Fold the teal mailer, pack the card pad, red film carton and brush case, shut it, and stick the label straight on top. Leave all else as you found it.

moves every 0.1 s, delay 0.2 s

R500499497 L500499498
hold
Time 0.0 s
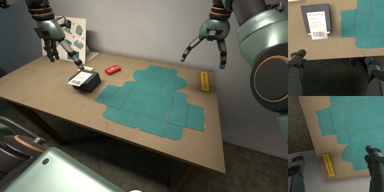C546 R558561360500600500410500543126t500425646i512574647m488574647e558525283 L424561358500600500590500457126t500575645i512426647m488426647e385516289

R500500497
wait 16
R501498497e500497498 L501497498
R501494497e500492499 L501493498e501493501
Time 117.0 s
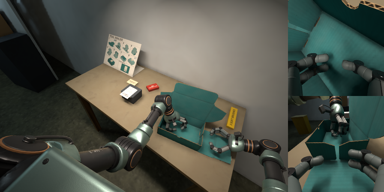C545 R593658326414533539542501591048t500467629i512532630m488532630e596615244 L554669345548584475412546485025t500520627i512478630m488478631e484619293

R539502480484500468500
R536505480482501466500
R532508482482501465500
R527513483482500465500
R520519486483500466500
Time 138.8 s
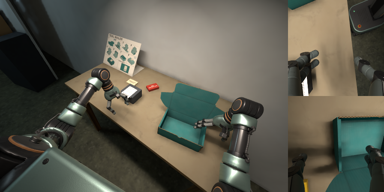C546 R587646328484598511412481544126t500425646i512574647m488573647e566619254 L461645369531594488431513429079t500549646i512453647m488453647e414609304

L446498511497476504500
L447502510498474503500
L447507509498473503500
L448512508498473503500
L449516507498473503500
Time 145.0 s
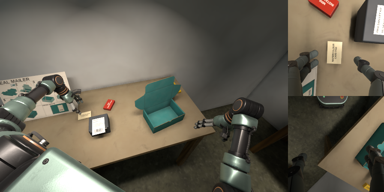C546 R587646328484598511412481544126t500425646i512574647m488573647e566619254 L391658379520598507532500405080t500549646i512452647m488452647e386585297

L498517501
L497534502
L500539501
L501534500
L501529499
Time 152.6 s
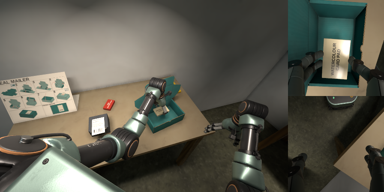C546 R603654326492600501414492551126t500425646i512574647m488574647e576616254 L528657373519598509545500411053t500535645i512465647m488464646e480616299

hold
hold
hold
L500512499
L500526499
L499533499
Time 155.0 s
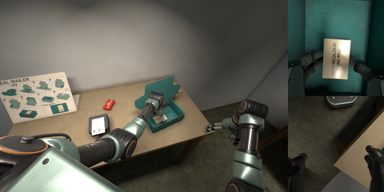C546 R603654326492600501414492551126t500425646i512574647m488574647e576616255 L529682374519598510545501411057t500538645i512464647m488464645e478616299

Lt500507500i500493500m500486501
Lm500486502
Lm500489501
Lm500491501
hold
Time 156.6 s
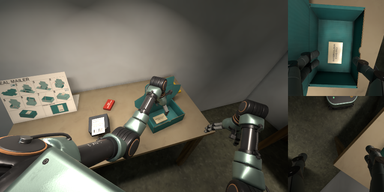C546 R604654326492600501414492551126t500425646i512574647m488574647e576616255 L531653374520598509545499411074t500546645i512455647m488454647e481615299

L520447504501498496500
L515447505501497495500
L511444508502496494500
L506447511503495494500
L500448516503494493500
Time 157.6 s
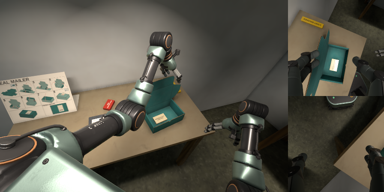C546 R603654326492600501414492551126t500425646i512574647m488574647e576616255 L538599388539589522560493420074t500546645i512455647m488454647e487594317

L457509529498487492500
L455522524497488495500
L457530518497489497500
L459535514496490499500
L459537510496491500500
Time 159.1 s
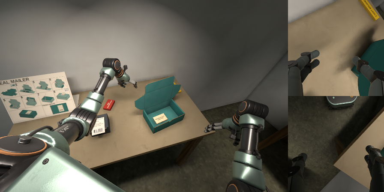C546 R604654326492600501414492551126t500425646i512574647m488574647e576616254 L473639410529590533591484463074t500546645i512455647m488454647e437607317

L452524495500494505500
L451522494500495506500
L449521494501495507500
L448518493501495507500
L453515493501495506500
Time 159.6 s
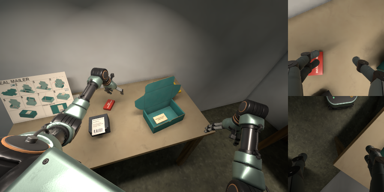C546 R604654326492600501414492551126t500425646i512574647m488574647e576616255 L447653408517592535596493472074t500546645i512455647m488454647e422608310

L469508495
hold
hold
hold
L501498498
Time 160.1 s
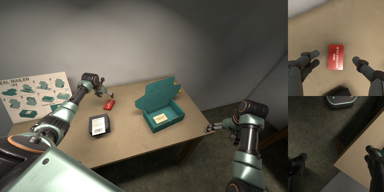C546 R604654326492600501414492551126t500425646i512574647m488574647e577616255 L431659406509593536597499477074t500546645i512455647m488454647e412606306

L500502498t500503500i500497500m500498500
L499517498
L500532498500499500500
L501537498
L501534499m500499500
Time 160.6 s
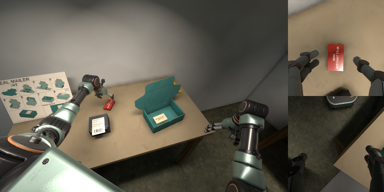C546 R604654326492600501414493551126t500425646i512574647m488574647e576616255 L431664406509593536597499478078t500548645i512453647m488453647e413607306

L500528498
L500523498
L500517498
L501511498
L500504498
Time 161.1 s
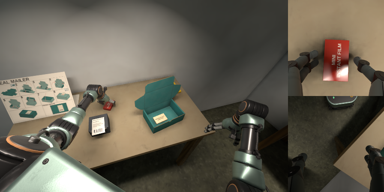C546 R604654326492600501414492551126t500425646i512574647m488574647e576616255 L430680406509593536598499478079t500549645i512453647m488452647e420611306

hold
L500501499
hold
Lt500496500i500504500m500504500
Lt500495500i500505500m500505500
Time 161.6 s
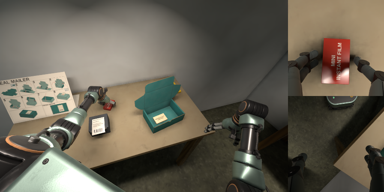C546 R604654326492600501414492551126t500425646i512574647m488574647e576616255 L430682406508593537598500478079t500549645i512453647m488452647e421611307

L500501498m500505500
Lt500497500i500505500m500506500
Lt500496500i500505500
Lt500496500i500505500
Lt500495500i500505500m500501501
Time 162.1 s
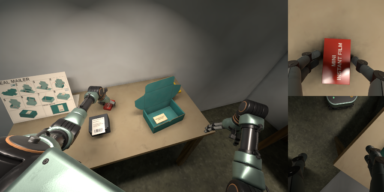C546 R604654326492600501414492551126t500425646i512574647m488574647e576615255 L430682406508593537598501478071t500544645i512458647m488454646e421611306

Lt500495500i500505500
Lt500495500i500505500
Lt500495500i500505500m500501500
Lt500499500i500501500
Lt500496499i500504499m500505500
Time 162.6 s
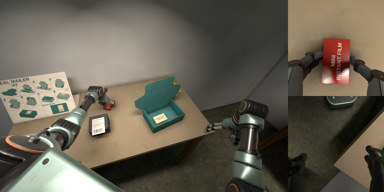C546 R604654326492600502414492551126t500425646i512574647m488574647e576615255 L430682406508593537598500478062t500537645i512464647m488453646e421612307

Lt500491498i500508498m500509500
Lt500488498i500510498m500511500
L501500498m500511500
L501494498t500488498i500513498m500511500
L501486498i500515498m500507500
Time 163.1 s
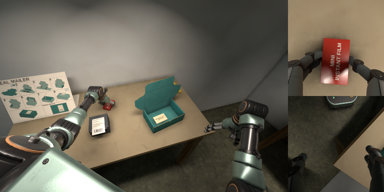C546 R604654326492600501414492551126t500425646i512574647m488574647e576616255 L430682406508593537598501478056t500534645i512464646m488457646e421611306

L500473499t500488498i500516498m500506500
L500463498
L500458498
L501457497500501500500
L506462490499507500500
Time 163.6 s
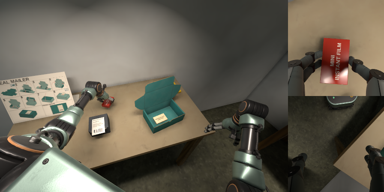C546 R604654326492600501414492551126t500425646i512574647m488574647e576616254 L431671406508593536598500478052t500534645i512465647m488463646e417610305

L512468480499513501500
L519479467498515501500
L525487458498515500500
L528492454499515500500
L530494453499515500500
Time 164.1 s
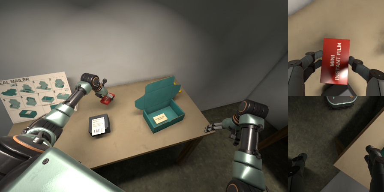C546 R604654326492600501414492551126t500425646i512574647m488574647e576615254 L437655396513594533592500462052t500534645i512465647m488463646e407606301

L530496455499515500500
L531498456499515499500
L532498457499515499500
L534498458500515499500
L537498461500515499500
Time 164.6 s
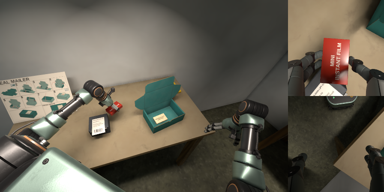C546 R604654326492600501414492551126t500425646i512574647m488574647e576615255 L453653372521594527578500438052t500534645i512465647m488463646e397605291

L541499464500515499500
L545499473500513499500
L549500482500510499500
L553502491501508499500
L554503497501508500500
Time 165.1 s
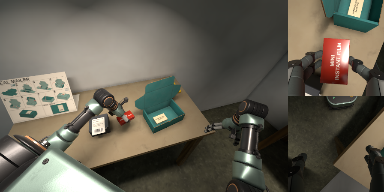C546 R604654326492600501414493551126t500425646i512574647m488574647e577615255 L475653355529593521560499420052t500534645i512465647m488463646e407617283

L552502504500507500500
L550502510500506499500
L546502516501505499500
L543502520
L542501523500502500500
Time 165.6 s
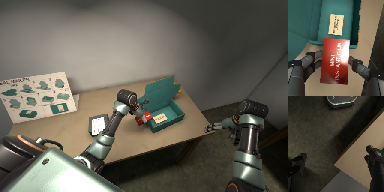C546 R604654326492600501414492551126t500425646i512574647m488574647e576615255 L502655357532593517549499413052t500534645i512465647m488463646e446631280

L541501524500502500500
L540501527501502499500
L535501526
L521500516
L507499505
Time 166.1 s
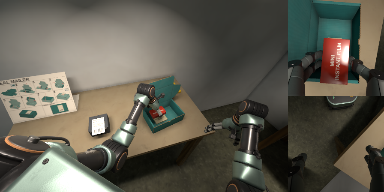C546 R603654326492600501414492551126t500425646i512574647m488574647e576616255 L524657371533593516545499411052t500534645i512465647m488463646e469624290

hold
hold
hold
hold
L499512499
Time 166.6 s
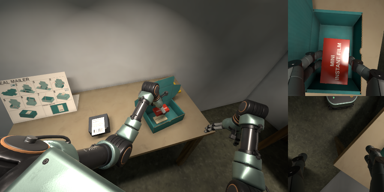C546 R604654326492600501414492551126t500425646i512574647m488574647e576616255 L528657374534593517545500411052t500534645i512465647m488463646e474621294

L499524499
L499529498
L499526499
L499524499
L499520499
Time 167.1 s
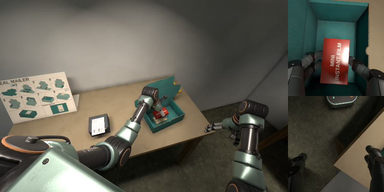C546 R604654326492600501414492551126t500425646i512574647m488574647e576616255 L528667373534593517545500411052t500534645i512465647m488463646e473622293

L499516499
L499514499
L499510499
L499507499
hold
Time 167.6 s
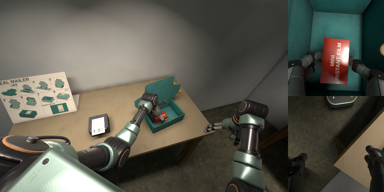C546 R604654326492600501414492551126t500425646i512574647m488574647e576616255 L528677373534593517545500411052t500534645i512465647m488463646e472623292

hold
hold
hold
R511503497501515499500t500508500i500492500m500491500 Lt500494499i500508499m500502500
R522507494501531499500t500512500i500488500m500488500 Lt500499500i500500501m500500501
R528509491501537499500t500511500m500489500 Lt500501500i500498500m500498500
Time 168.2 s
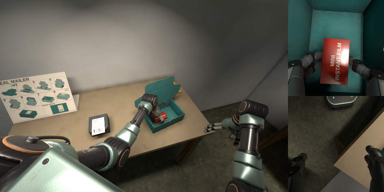C546 R604654326492600501414492551126t500425646i512574647m488574647e576616255 L528678374534593517545500411052t500534645i512465647m488463646e472623293

R528509491501538499500t500509499i500490499m500489499 L500499499t500502500i500497500m500497500
R528508491502538499500t500507500i500490500m500489500 L500491499t500504500i500497500m500496500
R527507491502537500500t500506500i500489500m500489500 L500480499t500510500i500493500m500492500
R527505489503537500500t500506500i500488500m500488500 L499467499t500510500i500493500m500494500
R528505489503538500500t500507500i500489500m500488500 L499458498t500507500
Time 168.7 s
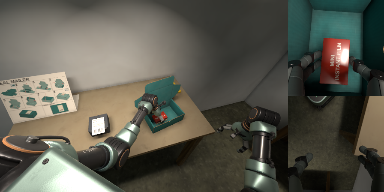C546 R617659323497600507461492592100t500440646i512558647m488556647e583617249 L528677374534593517545500411058t500537645i512462647m488461647e471623292

R527504489504537501500t500507500i500489500m500489500 L500456494499501499500i500497499
R527504489504538501500t500508500i500495500m500495500 L498460489498501498500
R528503488504538501500t500508500i500495500m500496500 L484471478497501499500
R528502488505537502500t500509500i500496500 L469482467496502501500
R527500487506538502500t500498500i500498500 L464483461497504502500
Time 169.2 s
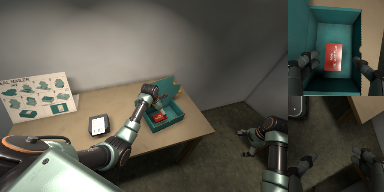C546 R632662318502599513528487595075t500450646i512543647m488541647e592617242 L528657371535592516544498410073t500546646i512455647m488455647e472622293

R526499487506537502500t500502500i500495500m500495500 L465482460499504503500
R527499487506537502500t500500499i500499500m500499500 L464490466501500507500
R528499487507538503500t500507499i500496499m500497499 L460500474503495511500
R527498487507536504500t500502500i500501500m500502500 L456510484502492516500
R528497486508537504500t500503500i500499500m500499500 L454514491500491519500
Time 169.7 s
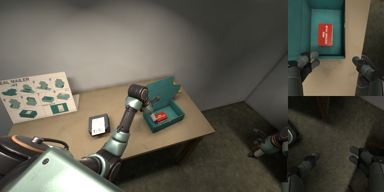C546 R648663312510598519582482554065t500455646i512538647m488537647e600616234 L511649353531594513542499409074t500546646i512455646m488455647e463629281

R527496486508537504500i500502500m500502500 L470510497499493513500
R527495486509537504500 L487504499
R526493486510536504500
R527493485510536504500m500501500
R527491484511536505500
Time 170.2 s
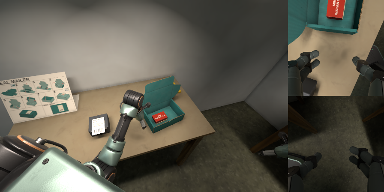C546 R663662305517596524598486488062t500459645i512538647m488538646e607613227 L494653349508598516551510415074t500546646i512455646m488455647e459632275

R524491486511533505500
R515494490507522503500
R504497496
hold
hold
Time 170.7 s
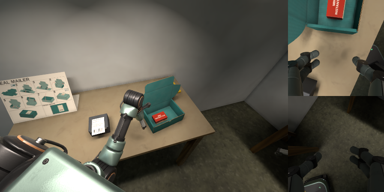C546 R676658299524593529576500435062t500459645i512539646m488539646e612610220 L494653349507598516551510415074t500546646i512455646m488455647e459632275

hold
hold
R497498499 L498499499
hold
hold
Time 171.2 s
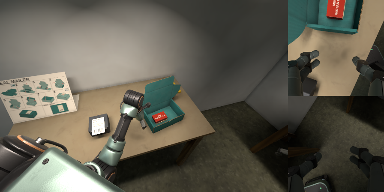C546 R676658299524593528576500435062t500459645i512539646m488539646e612610220 L494653349507598516551510415074t500546646i512455646m488455647e459631275

hold
B501499502
B503496509
B506493518
B509489528
B512485537
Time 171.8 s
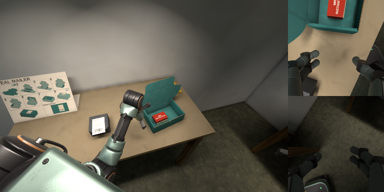C546 R676658299524593528576500435062t500459645i512539646m488539646e612610220 L494653349507598516551510415074t500546646i512455646m488455647e459632275

B516482546
B519480554
B521477561
B523475567
B525473573
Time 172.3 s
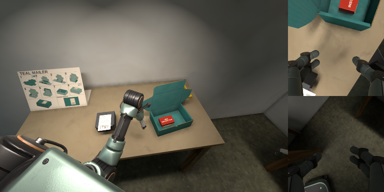C546 R676658299524593529576500435062t500459645i512539646m488539646e612610220 L494653349507598516551510415074t500546646i512455646m488455647e459632276

B526472576
B528470581
B529469583
B529470583
B529469584
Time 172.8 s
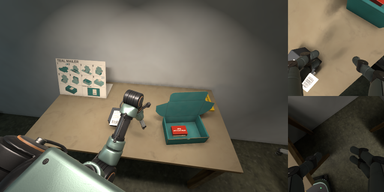C546 R676658299524593528576500435062t500459645i512539646m488539646e612610220 L494653349507598516551510415074t500546646i512455646m488455647e459632276

B529470582
B527471578
B526472576
B524474571
B521477562
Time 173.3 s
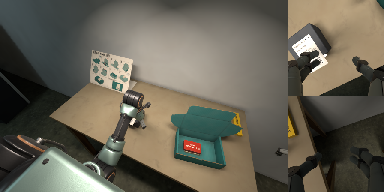C546 R675658299524593528576500435062t500459645i512539646m488539646e612610220 L493653349507598516551510415074t500546646i512455646m488455647e458632275

B519479556
B516482548
B514485541
B510488531
B507491522
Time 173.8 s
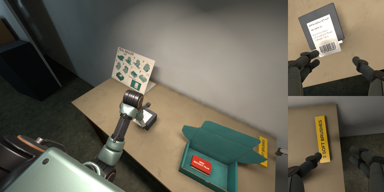C546 R675658299524593528576500435062t500459645i512539646m488539646e612610219 L493653349507598516551510415074t500546646i512455646m488455647e458632275

B504495512
hold
hold
hold
hold
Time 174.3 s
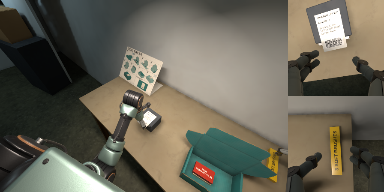C546 R675658298524593528576500435062t500459645i512539646m488539646e611610219 L493653349507598516551510415074t500546646i512455646m488455647e458632275

hold
R502517503
R503534506
R501539505
R499534502
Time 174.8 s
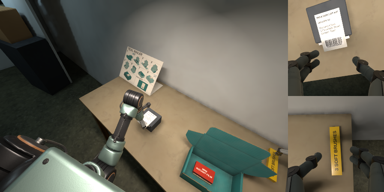C546 R676661299524593528576500435062t500459645i512539646m488539646e611610221 L493653349507598516551510415074t500546646i512455646m488455647e459632275

R499529500
R498524499
R499517498
R499511499
R499505500
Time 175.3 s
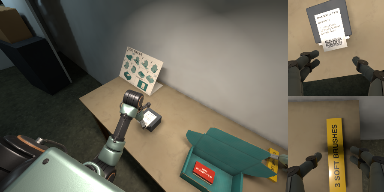C546 R677679301524593528576500435062t500459645i512539646m488539646e608612227 L493653349507598516551510415074t500546646i512455646m488455647e459632275

hold
hold
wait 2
Rt500504500i500496500m500496500
Rt500505500i500495500m500495500
Rt500505500i500495500
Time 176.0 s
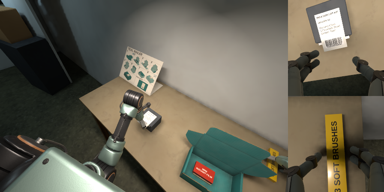C546 R677682301525593528576500435063t500459645i512539646m488539646e608612228 L493653349507598516551510415074t500546646i512455646m488455647e459632275

Rt500505500i500495500m500495500
Rt500505500i500495500m500495500
Rt500505500i500495500
Rt500505500i500495500m500495500
Rt500505500i500495500m500495500
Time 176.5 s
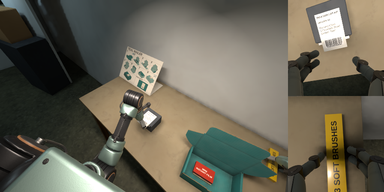C546 R677682301525593528576500435050t500467645i512532647m488535646e608612228 L493653349507598516551510415074t500546646i512455646m488455647e459632275

Rt500505500i500495500
Rt500505500i500495500m500495500
Rt500500501i500499500
Rt500499500m500495500
Rm500495500
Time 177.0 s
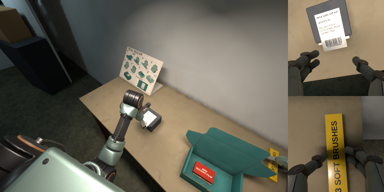C546 R677682301525593528576500435039t500473646i512527647m488531646e608612228 L493653349507598516551510415074t500546646i512455646m488455647e459632275

hold
Rm500495500
hold
Rm500495500
hold
Rt500501500m500499500
Rt500506498i500496499m500497499
